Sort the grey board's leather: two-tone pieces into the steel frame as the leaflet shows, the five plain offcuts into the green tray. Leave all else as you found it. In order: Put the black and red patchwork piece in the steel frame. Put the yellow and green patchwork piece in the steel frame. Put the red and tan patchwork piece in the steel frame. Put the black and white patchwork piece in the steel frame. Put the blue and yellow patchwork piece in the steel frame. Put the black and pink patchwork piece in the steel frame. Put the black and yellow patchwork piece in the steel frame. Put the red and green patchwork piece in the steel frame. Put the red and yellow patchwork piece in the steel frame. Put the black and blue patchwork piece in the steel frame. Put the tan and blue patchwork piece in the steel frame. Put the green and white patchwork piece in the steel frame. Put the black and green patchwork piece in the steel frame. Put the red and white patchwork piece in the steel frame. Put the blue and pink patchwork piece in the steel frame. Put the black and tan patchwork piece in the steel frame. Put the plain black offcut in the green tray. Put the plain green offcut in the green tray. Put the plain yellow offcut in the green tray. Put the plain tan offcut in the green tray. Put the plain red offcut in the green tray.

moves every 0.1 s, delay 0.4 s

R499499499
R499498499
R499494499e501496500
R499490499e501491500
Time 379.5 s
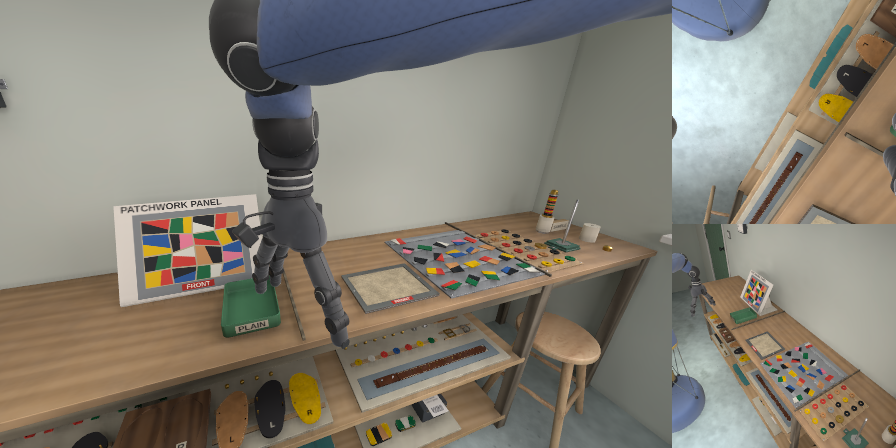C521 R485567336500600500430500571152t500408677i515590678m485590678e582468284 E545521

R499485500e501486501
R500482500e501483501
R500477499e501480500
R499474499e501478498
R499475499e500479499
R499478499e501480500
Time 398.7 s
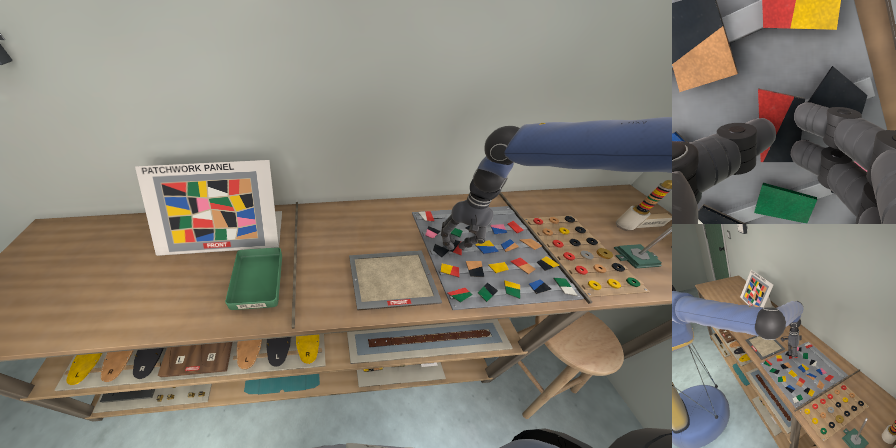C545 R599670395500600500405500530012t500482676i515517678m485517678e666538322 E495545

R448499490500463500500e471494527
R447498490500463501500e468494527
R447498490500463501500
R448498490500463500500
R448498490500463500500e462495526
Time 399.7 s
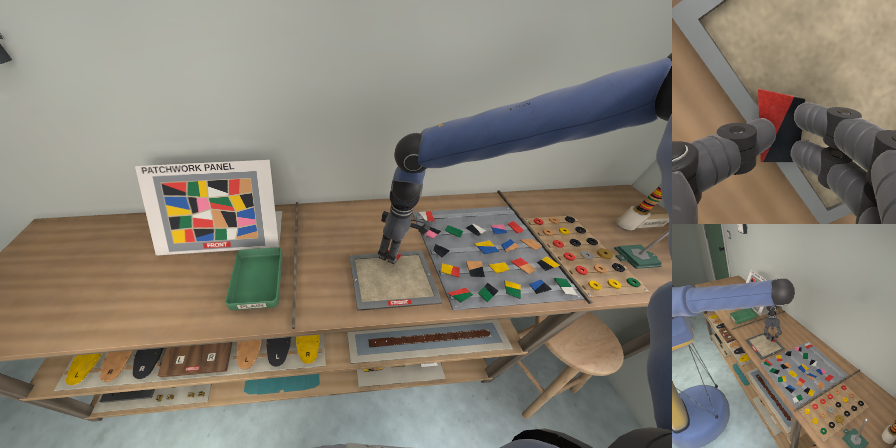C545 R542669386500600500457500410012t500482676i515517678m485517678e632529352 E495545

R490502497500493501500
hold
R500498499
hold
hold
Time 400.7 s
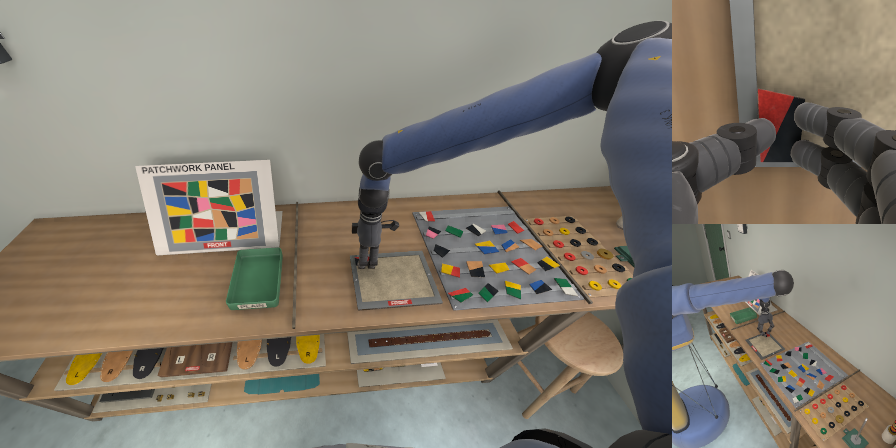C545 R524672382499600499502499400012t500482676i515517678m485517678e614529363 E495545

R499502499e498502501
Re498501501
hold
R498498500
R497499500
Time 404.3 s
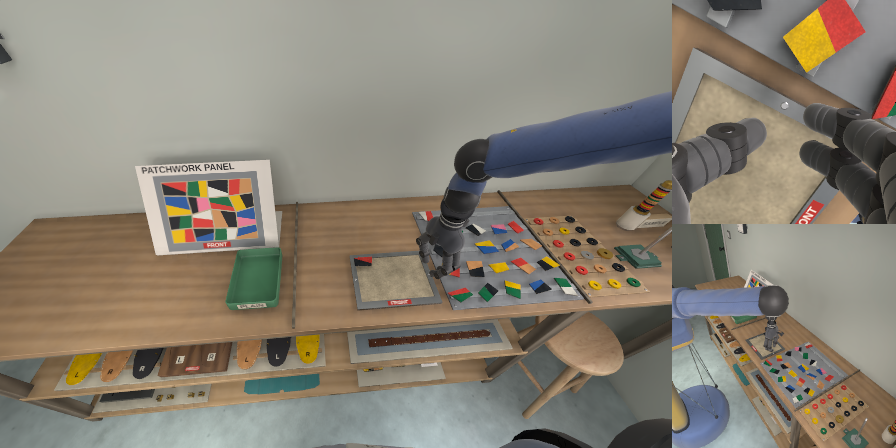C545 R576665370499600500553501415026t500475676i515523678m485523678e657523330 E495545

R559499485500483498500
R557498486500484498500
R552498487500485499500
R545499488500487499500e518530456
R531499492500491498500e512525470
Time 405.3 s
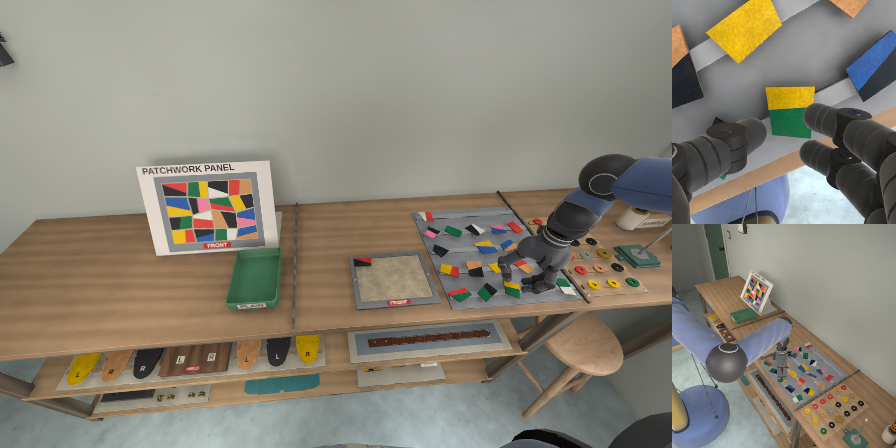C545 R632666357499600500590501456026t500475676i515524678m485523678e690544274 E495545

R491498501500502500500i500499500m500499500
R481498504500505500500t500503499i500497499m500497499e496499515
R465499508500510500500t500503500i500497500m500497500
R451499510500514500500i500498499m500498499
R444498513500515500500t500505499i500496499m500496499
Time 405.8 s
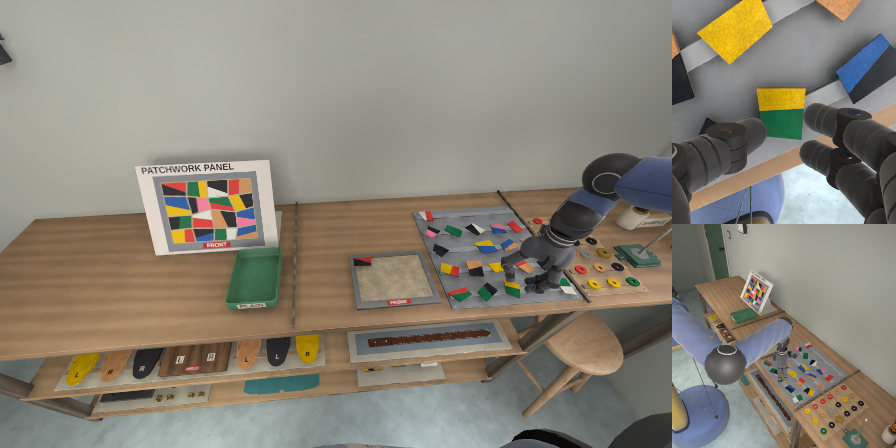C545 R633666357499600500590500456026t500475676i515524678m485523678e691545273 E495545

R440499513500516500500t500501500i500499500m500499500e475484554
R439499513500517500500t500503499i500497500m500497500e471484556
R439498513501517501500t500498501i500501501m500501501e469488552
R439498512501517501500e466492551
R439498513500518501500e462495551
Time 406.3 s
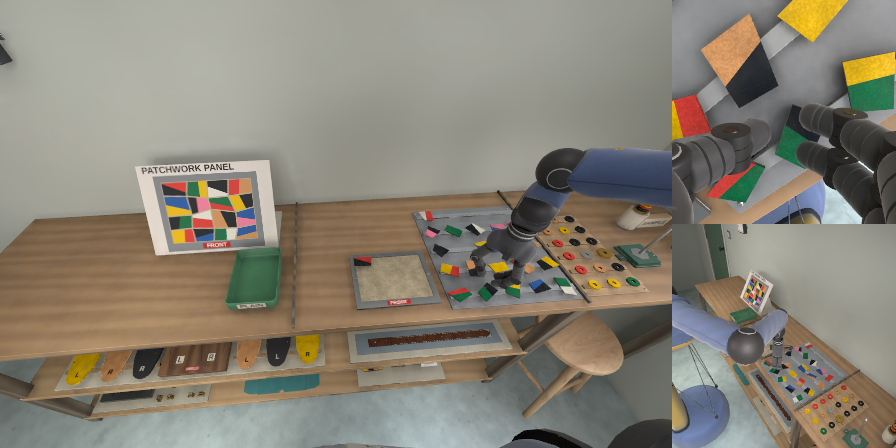C545 R609666362500600500578500437017t500480676i515520677m485520677e684540292 E495545

R440498513500517501500e462496547
R440499513500517501500e460499545
R439499513500517501500e456500544
R439499513500517501500e455501541
R439498513500517501500e454503538
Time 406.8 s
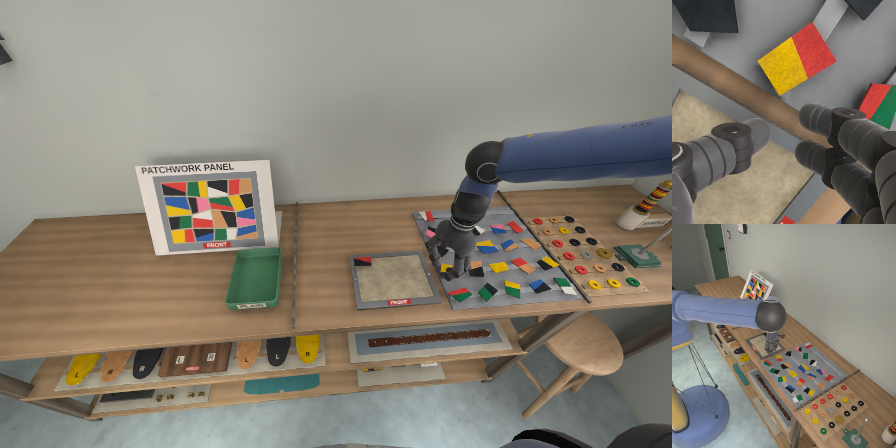C545 R577666370501600500553499415019t500479676i515520678m485520678e664532324 E495545

R440498513501517501500e455504534
R443499512501516501500e456506530
R447499510500515500500e458507527
R461498508500511500500e468505519
R475499505501507501500e481503510
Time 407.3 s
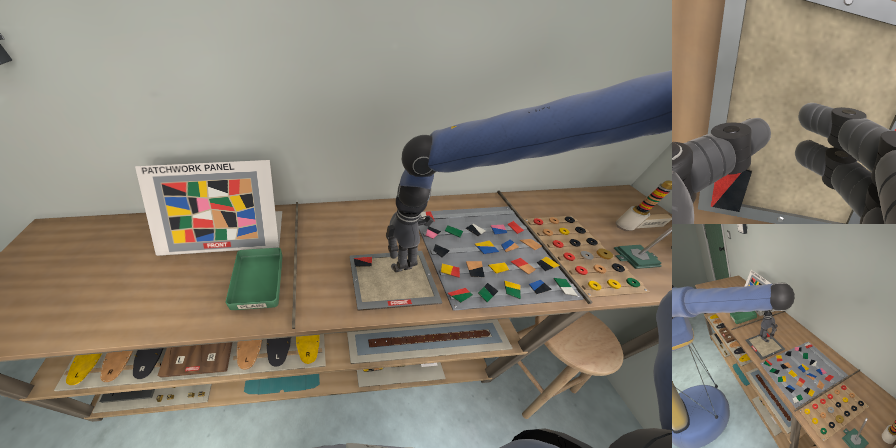C545 R544666377500600499523499403019t500478676i515520678m485520678e638531349 E495545

R489499501501503501500e494503503
hold
R499498499
hold
R499499499500500500500
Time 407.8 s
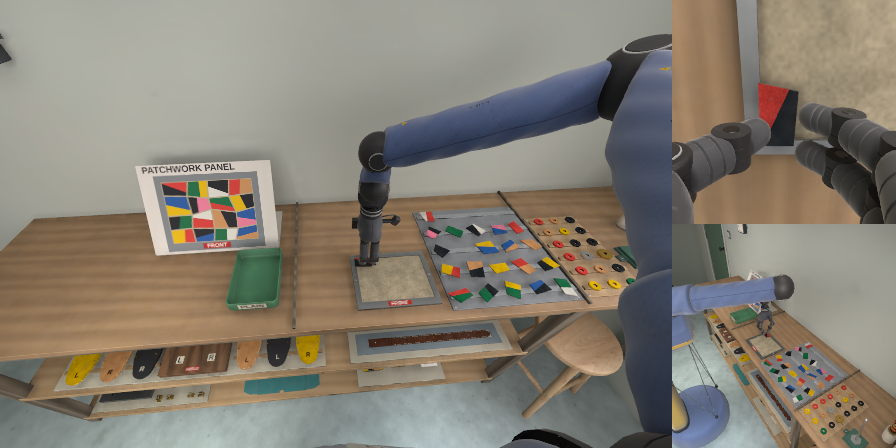C545 R523666382500600500502500400019t500478676i515520678m485520678e618533361 E495545

hold
R500499499
hold
R500499498
hold
hold
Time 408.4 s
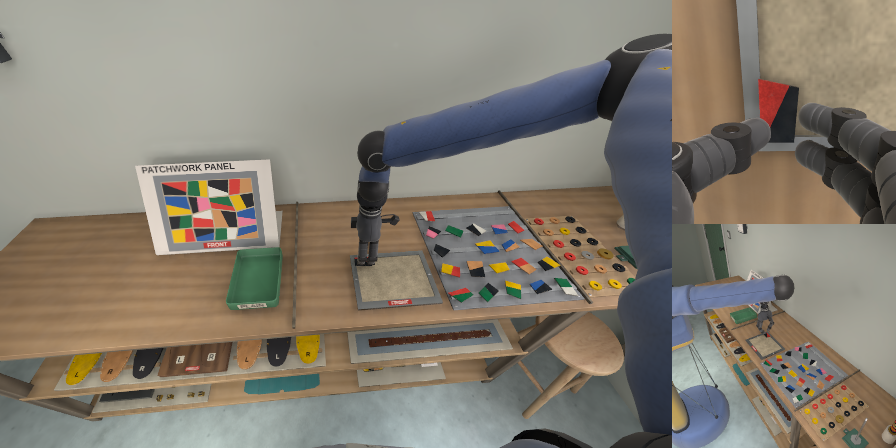C545 R523666382500600500502500400019t500478676i515520678m485520678e618533361 E495545

hold
R499505499
R499511499
R499513499
R499512500
R500509499
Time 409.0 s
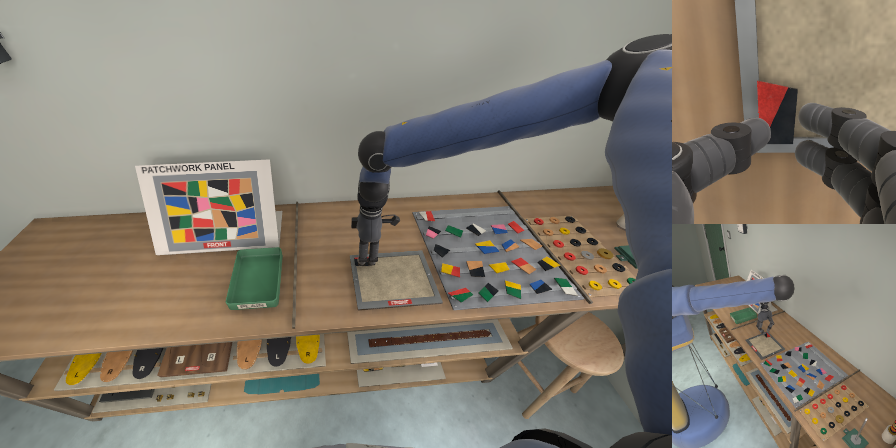C545 R523666382500600500502500400019t500478676i515520678m485520678e618533361 E495545

R500506499
R499502499
hold
hold
Rt500503501i500496500m500496500
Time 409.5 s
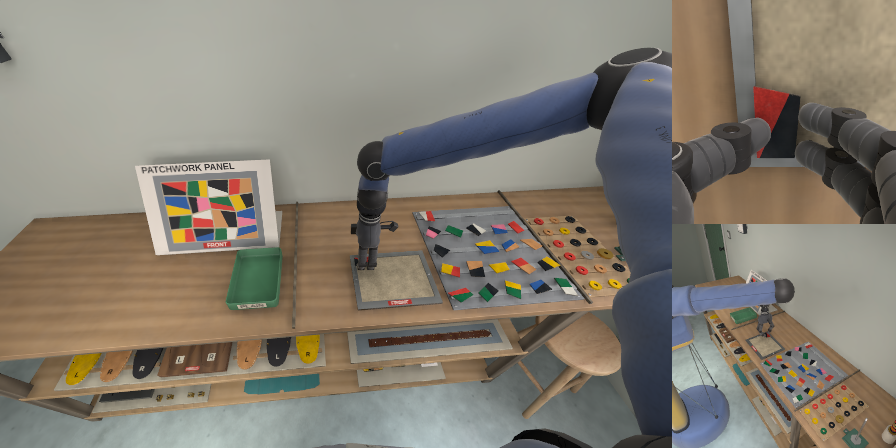C545 R523673382500600500502500400019t500478676i515520678m485520678e617537362 E495545

Rt500504501i500495500m500495500
Ri500495500
Rt500505500i500495500m500495500
Rt500505500i500495500m500495500
Rt500505500i500499500m500499500
Rt500505500
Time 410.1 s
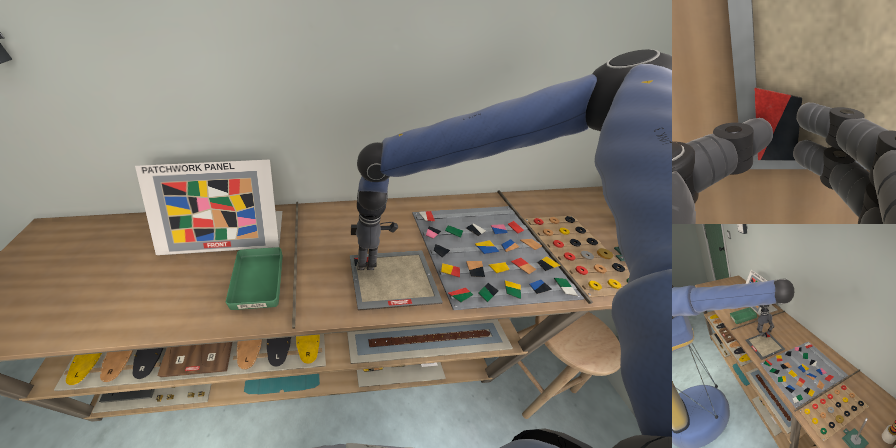C545 R523673383500600501502501400014t500481677i515518678m485517678e617538363 E495545

Rt500505500m500501500
Rt500505500
Rt500502499i500497499m500497499
Rt500504498i500494498m500494498
Rt500507496i500491497m500491497
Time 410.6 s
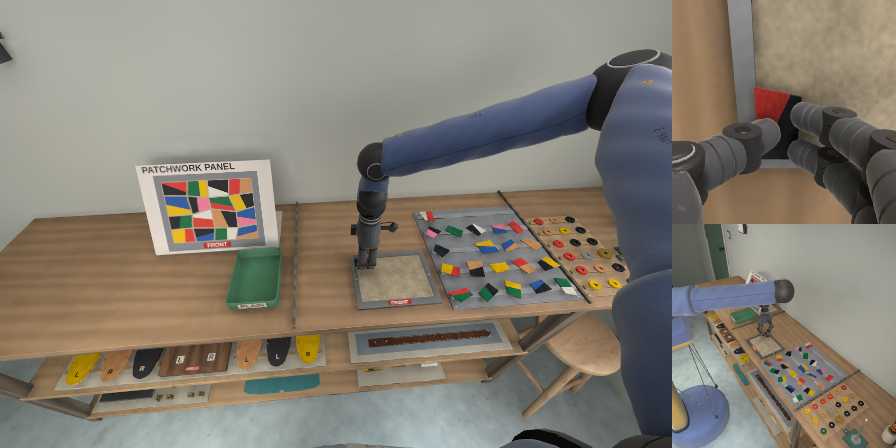C545 R523673383500600501502501400006t500486677i515514679m485514678e617538363 E495545

hold
hold
hold
R499496499
R499493499
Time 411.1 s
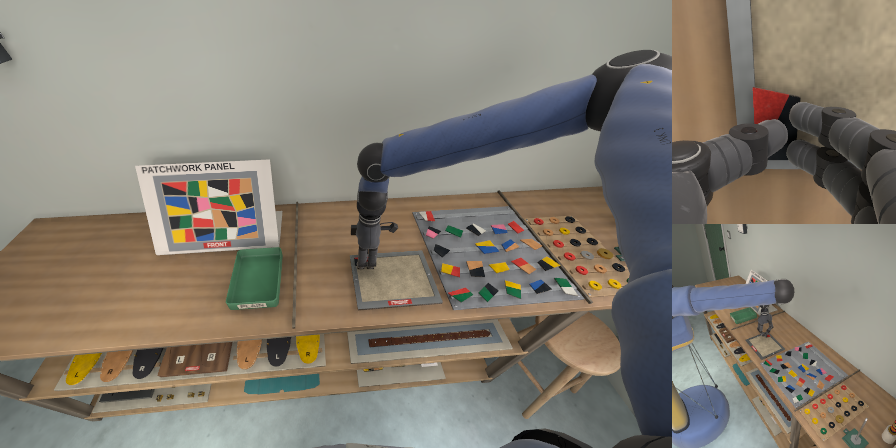C545 R523674382500600500502500400000t500492675i515512678m485512678e617538363 E495545

R500492500t500499500i500499499m500500499
R500493501t500493502i500504501m500504501
R500495502t500484503i500512502m500512502
R499497503
R499499502i500509501
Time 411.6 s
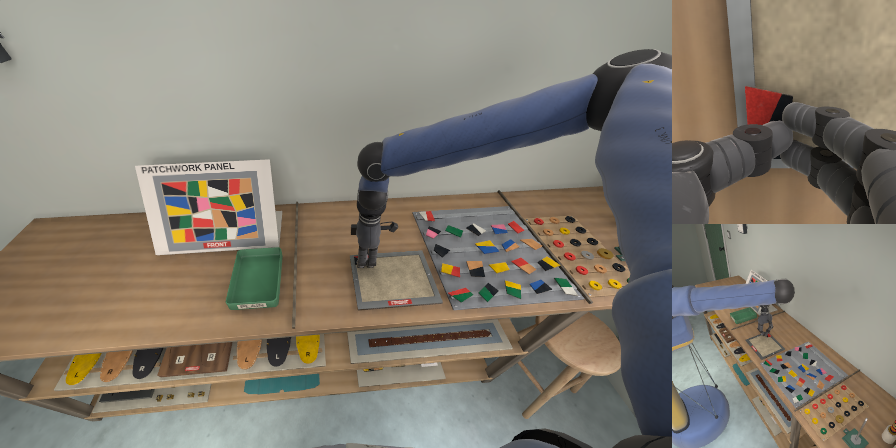C545 R523673382500600500502500400000t500495673i515508677m485508676e617537362 E495545

R499500501
hold
hold
hold
R499502500
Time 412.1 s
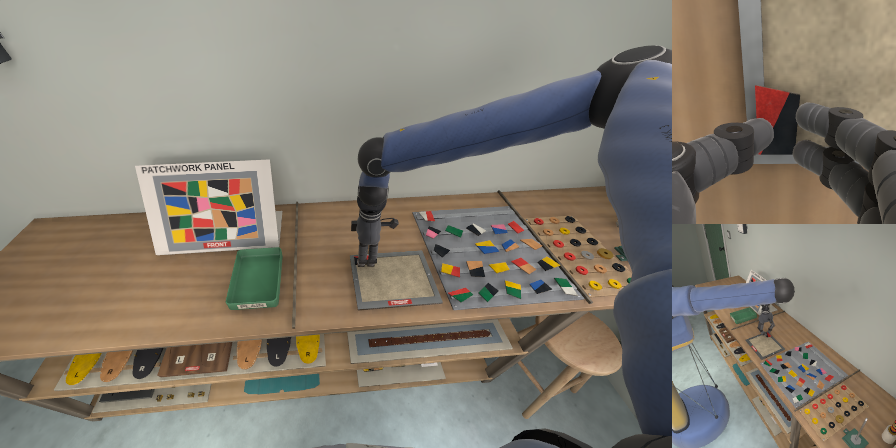C545 R523671384500600500502500400017t500480676i515519678m485519678e617537362 E495545

R499505501
R499506500
R499504500
hold
R499499499
Rt500503501i500496500m500495500
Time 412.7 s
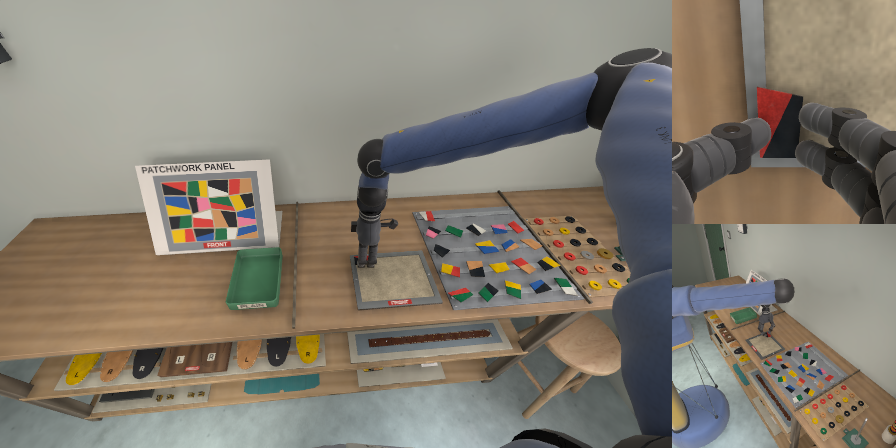C545 R523673384500600500502500400019t500479677i515520678m485520678e617538363 E495545

Rt500504501i500495500m500494500
Rt500505500i500495500
Rt500506500i500494500m500494500
Rt500502499i500499499m500493499
Rt500504499i500498499m500497499
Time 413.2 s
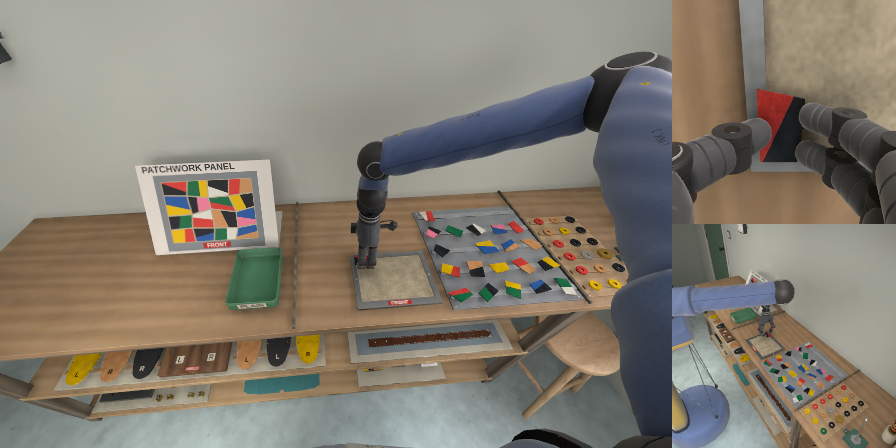C545 R523674385500600500502500400018t500479676i515520678m485520678e617539363 E495545

Rt500507497i500495498m500494497
Rt500511495i500492497m500492496
Rt500512495m500491496
hold
hold
R503497495
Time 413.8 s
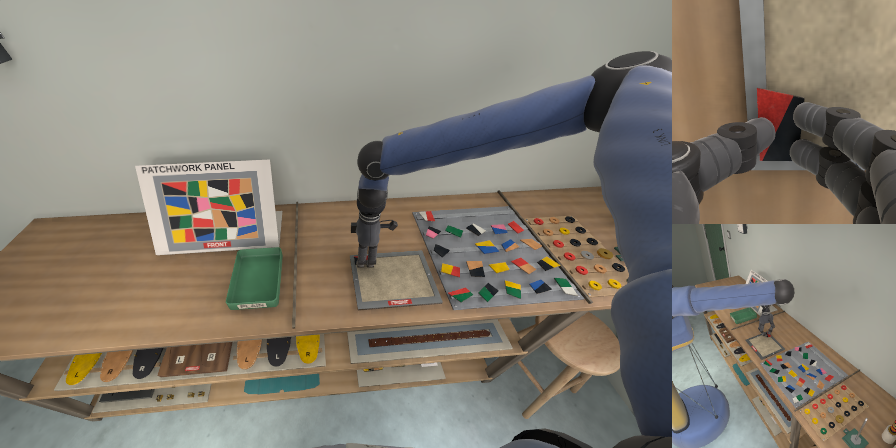C545 R523674385500600500502500400012t500482677i515516678m485516679e617538363 E495545

R506494492500499501500e509496495
R504495494
R500499497
R499502498
R499501499
R499501499
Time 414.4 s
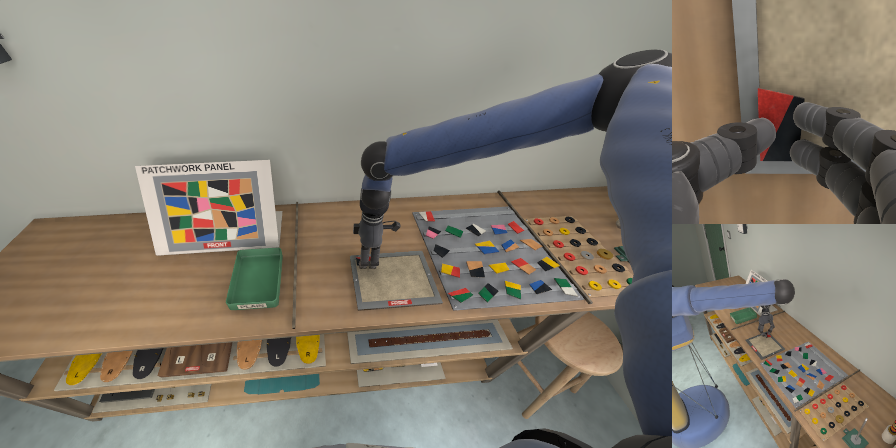C545 R525673383499600500503500400011t500482677i515516678m485516679e619538361 E495545

R499501499
R499501499
hold
R498499500
R497498501
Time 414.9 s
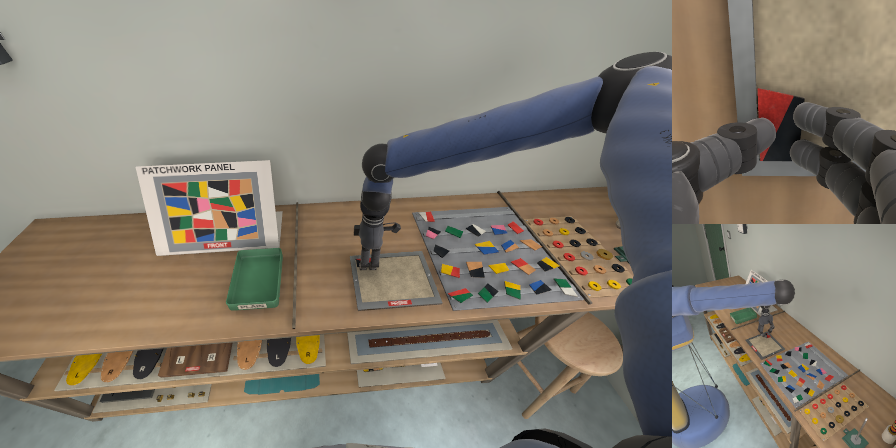C545 R525675382499600500503500400011t500482677i515516678m485516679e619538361 E495545

hold
hold
hold
hold
hold
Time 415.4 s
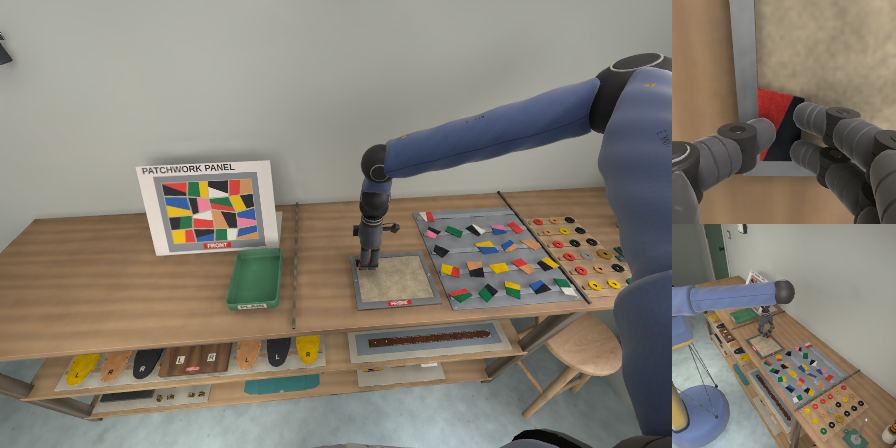C545 R524675383499600500503500400011t500482677i515516678m485516679e619539362 E495545

R498498500
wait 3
Rt500510496i500492497m500492497
Rt500505498i500496498m500496498
Rt500499499i500501499m500501499
Rt500497500i500502500m500503500
Ri500502500m500503500
Ri500502500m500502500
Ri500501500
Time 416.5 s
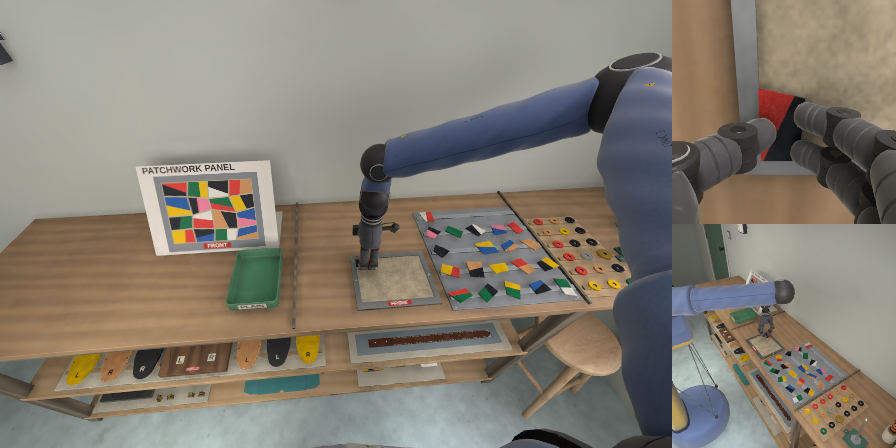C545 R524675383499600500503500400012t500483677i515517678m485517679e618539362 E495545

hold
R499496499
R499491499
R503486497500499500500t500495500i500504500m500504500
R511483495500497500500
R524483493500493500500
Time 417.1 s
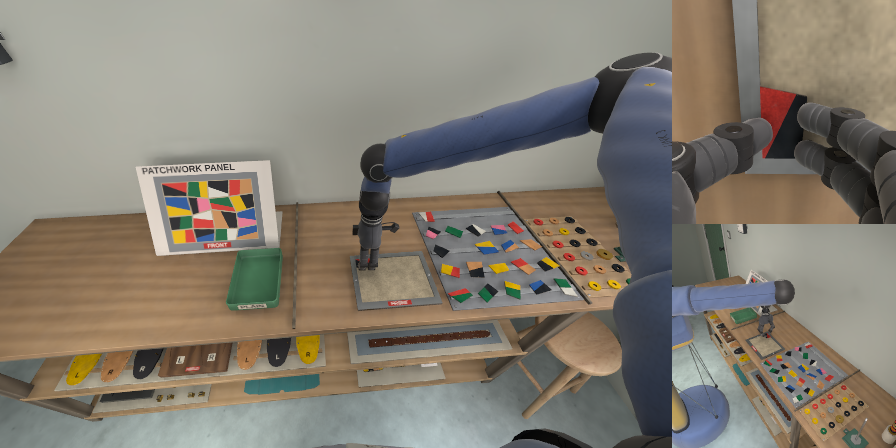C545 R524675383499600500503500400017t500480677i515519678m485519678e618539362 E495545

R540486490500488499500i500502500e538490477
R551491486500485499500e546490470
R557496485500484499500e548496466
R558498485500483499500e550500462
R558499485500483499500e549501459
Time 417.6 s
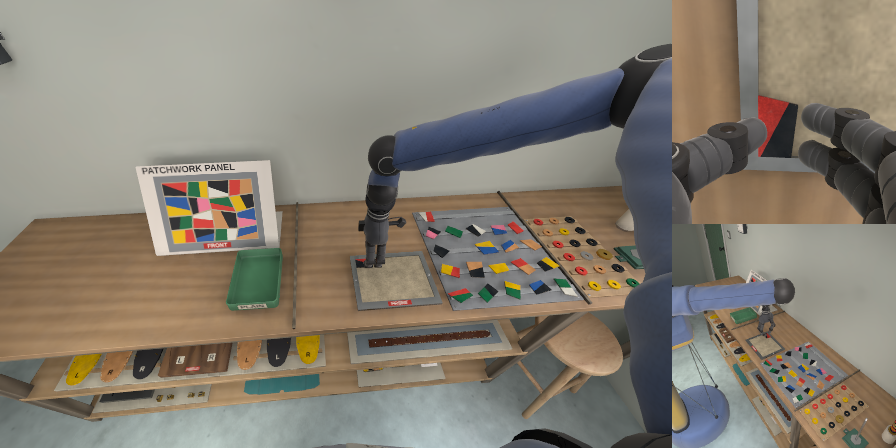C545 R530668382499600500508500400025t500475677i515522678m485523678e625535358 E495545

R558499485500483499500e548502456
R558498485500483499500e545504454
R558499484500483499500e542506452
R558499485500484499500e540507450
R558499485500484499500e536509449
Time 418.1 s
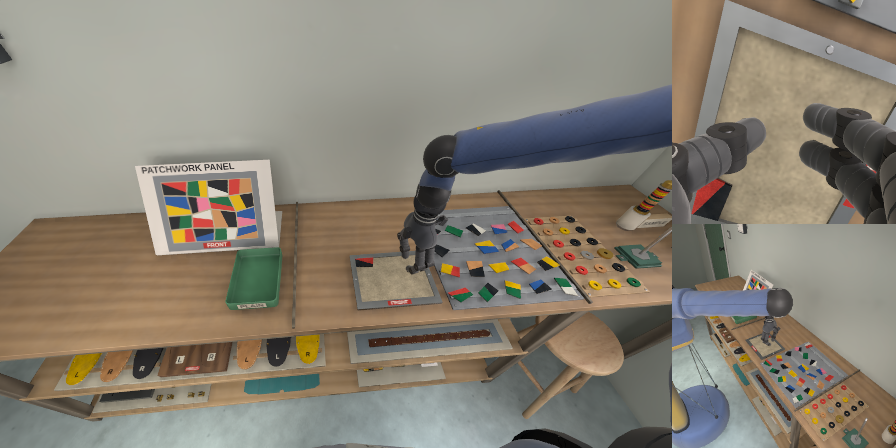C545 R560665374499600500538501408026t500475677i515523678m485523678e651531338 E495545

R558499485500483499500e534512447
R558499485500483499500e532515445
R558498485500483499500e529516444
R556499485500484498500e525521447
R554499485500484498500e521525449
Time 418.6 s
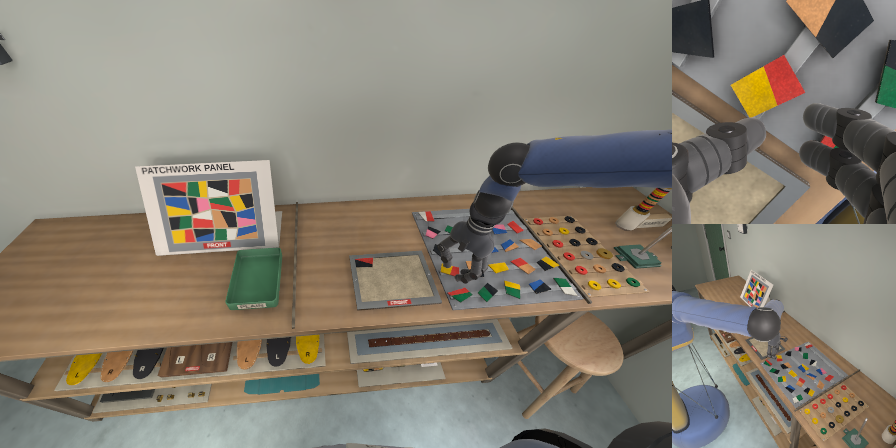C545 R593665367499600500566501425026t500475677i515523678m485523678e674534311 E495545

R545499488500487499500
R530499492500491499500
R515498497500495498500
R505498499
hold
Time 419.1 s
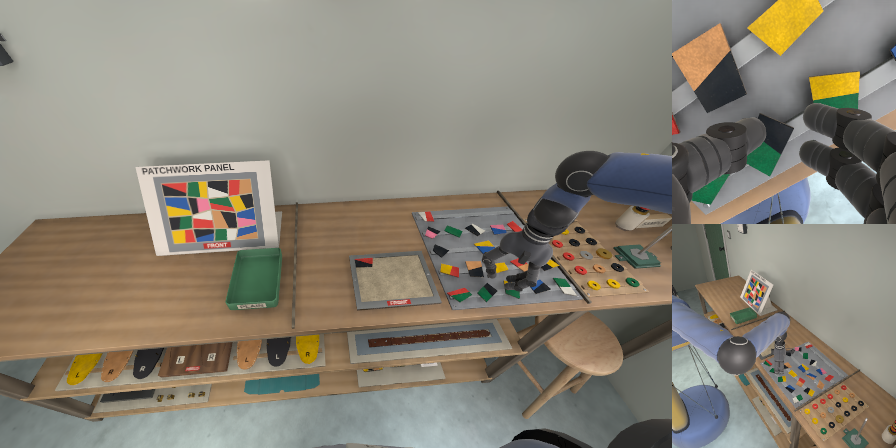C545 R624666359499600500586501449026t500475677i515523678m485523678e689545280 E495545

R499498499
hold
R499501499
R500507499500499500500
R500511500
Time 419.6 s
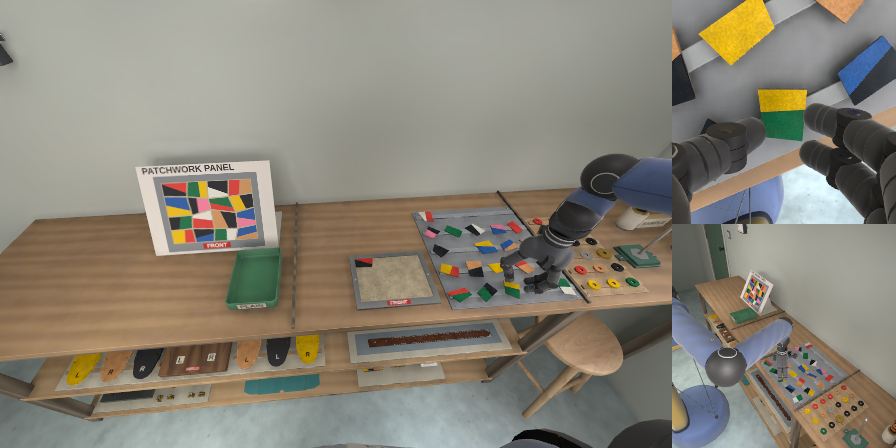C545 R633666357500600500590500457026t500475677i515523678m485523678e691548273 E495545

R500513500e501506501
R499511499
R499508498
R499503499
hold
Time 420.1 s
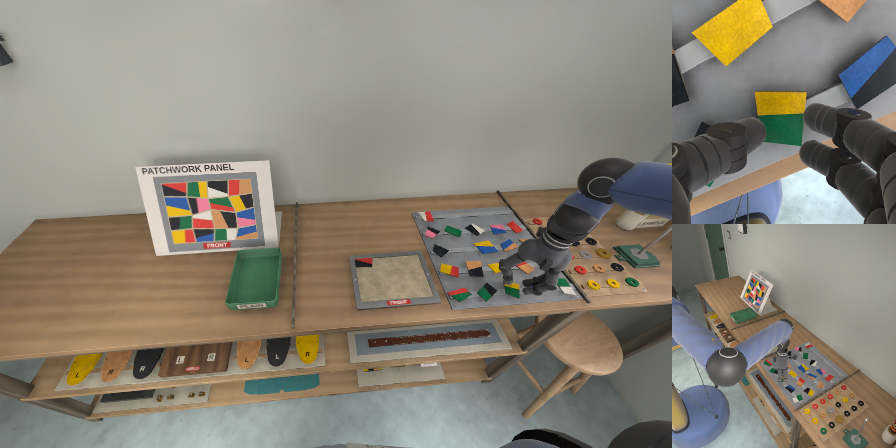C545 R633669357500600500591500458026t500475677i515523678m485523678e691548274 E495545

hold
Rt500505500i500496500m500495500
Ri500490500
Rt500505500i500495500m500495500
Rt500506500i500494500m500494500
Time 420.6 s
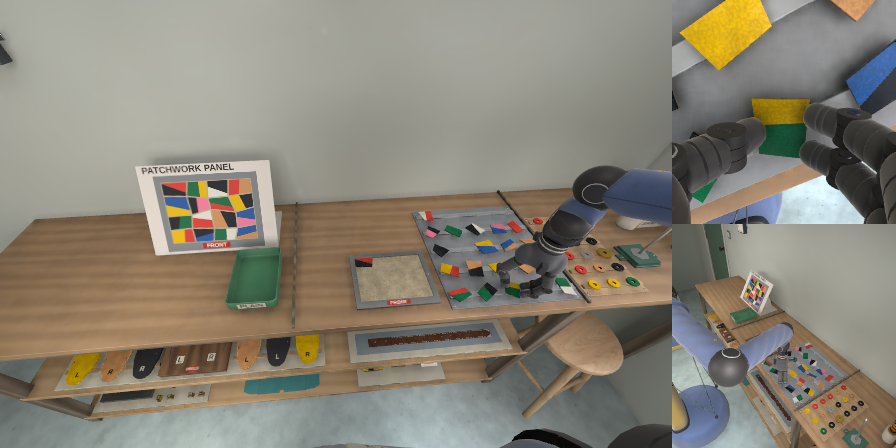C545 R633673357500600500591500458026t500475677i515523678m485523678e691549275 E495545

Rt500501500i500499500m500494500
Rt500503499i500497499m500498499
Rt500506497i500495498m500495498
Rt500510496i500492497m500493497
Rt500512496i500491497m500492497
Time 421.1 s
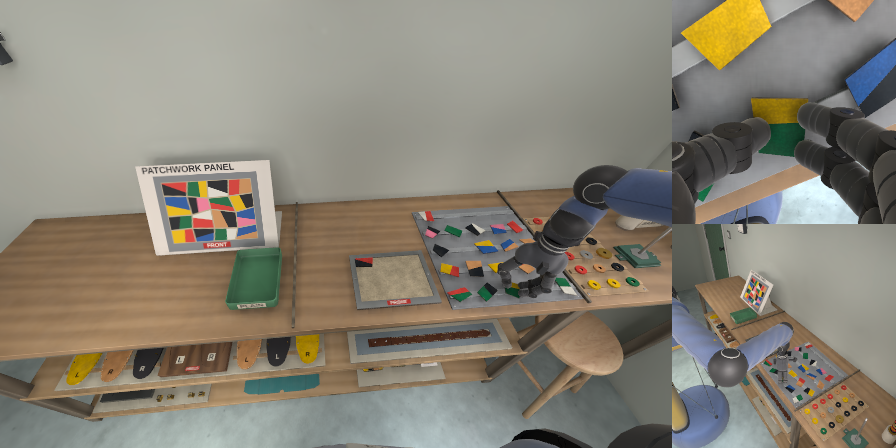C545 R633673357500600500591500458018t500479678i515519679m485519679e691549274 E495545

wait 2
R499493499
R498487499
R491489501500502500500
R481494504500506500500
R466498509500512500500
R453499512500517500500
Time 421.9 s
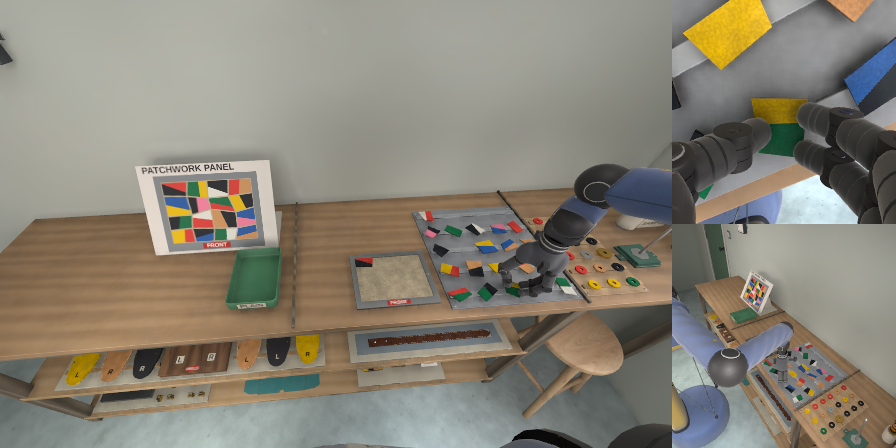C545 R633671357500600500591500458017t500479677i515519679m485519678e691549274 E495545

R444498514500519500500e480487551
R441498515500520501500
R440498515500521501500
R441498514500521501500e472494550
R440497515500521501500e466494552
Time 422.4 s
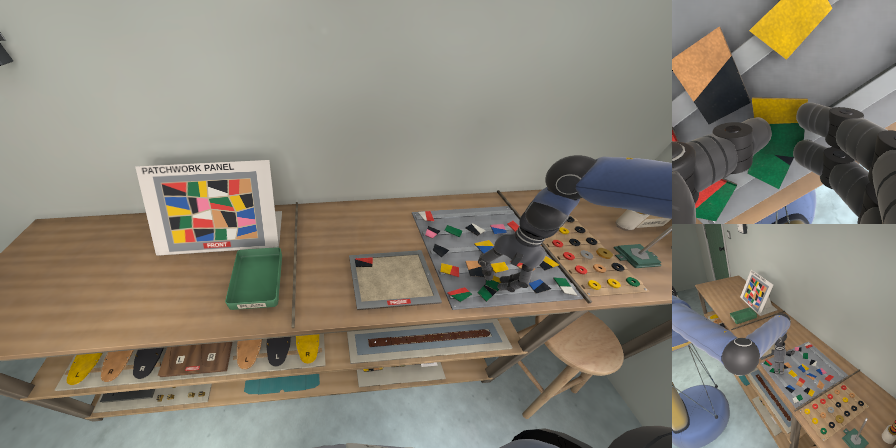C545 R616670362500600500580500440017t500479677i515519679m485519678e687546286 E495545

R440498515500521501500e463497551
R440499515500521501500e462500548
R440498515500521501500e461500545
R440498515500521501500e459503543
R441499515500521501500e458505540
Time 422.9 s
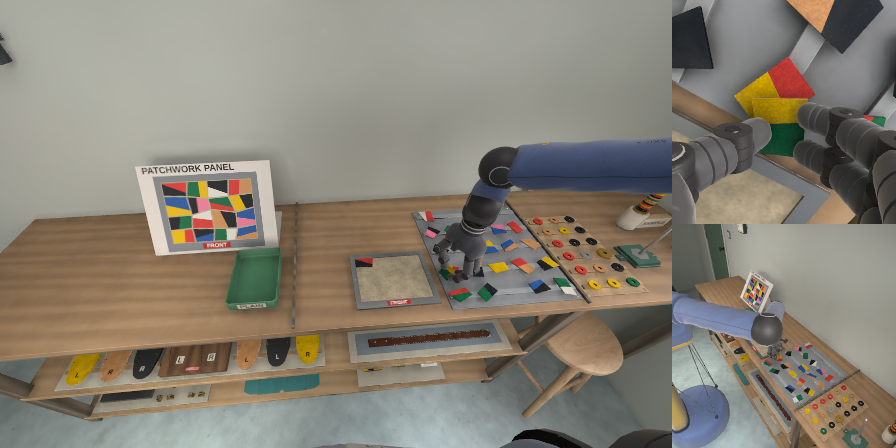C545 R584669370500600500550500414017t500479677i515519679m485519678e671541317 E495545

R443501515500520501500e458506537
R448504512500518501500e460508532
R461505509501513501500e470509522
R476505505501508500500e482508513
R489502501500504501500e492506505
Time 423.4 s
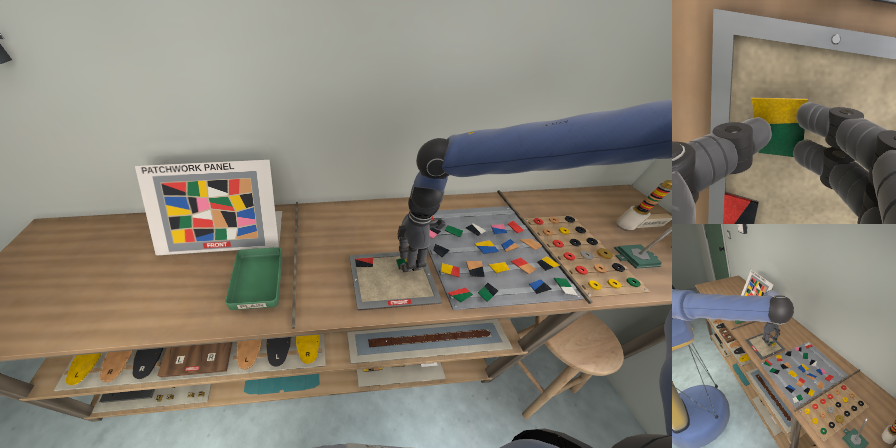C545 R552669379499600499513499401017t500479677i515519679m485519678e647540343 E495545

hold
hold
R500499500
R499501500
R499501499
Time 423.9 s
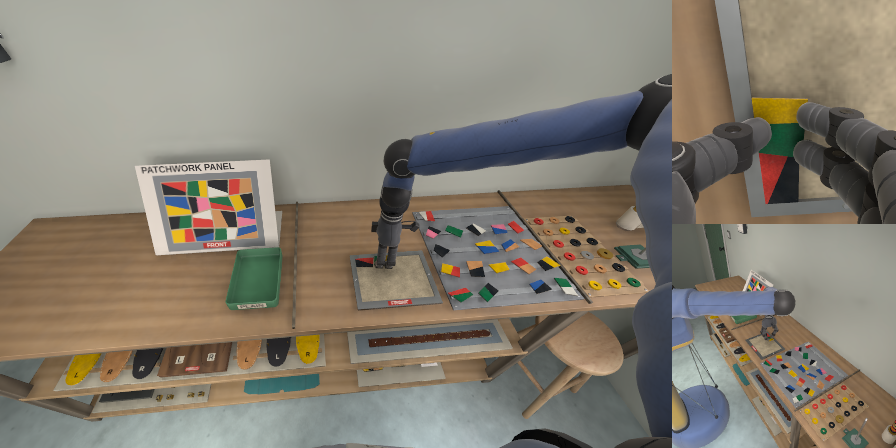C545 R538672383499600499495499400017t500479677i515519679m485519678e633543354 E495545

R499501499
R499501499
R499502499
hold
hold
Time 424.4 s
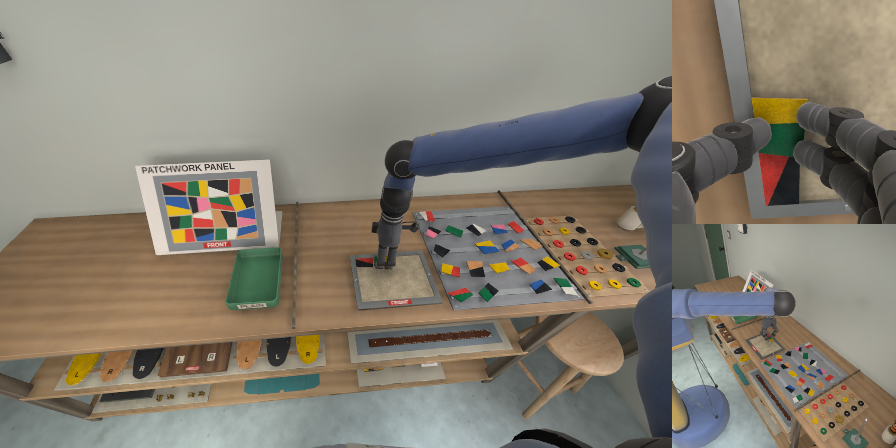C545 R538673383499600499495499400017t500479677i515519679m485519678e633543354 E495545

R498498500
R497499501
hold
hold
R499498499
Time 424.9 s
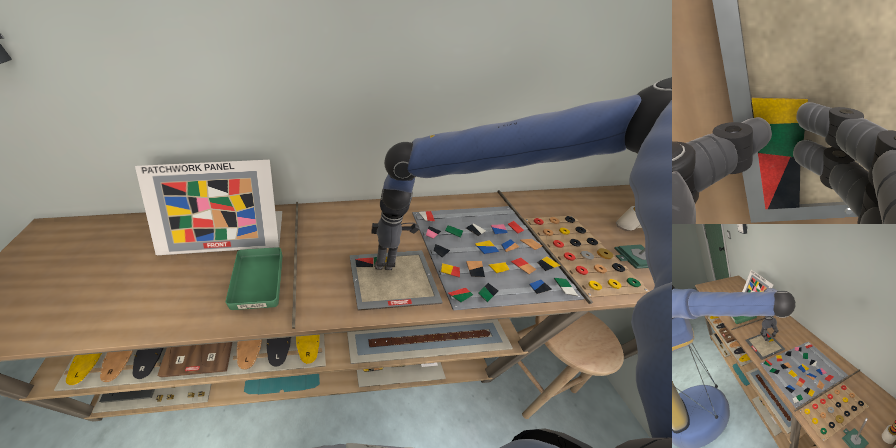C545 R538674383499600499495499400017t500479677i515519679m485519678e633544354 E495545

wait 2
Rt500508497i500494498m500494498
Rt500502499i500499499m500499499
Rt500498499i500502499m500502499
hold
Rt500498500i500503500m500503500
Ri500502500m500502500
R499498499500500499500i500501500
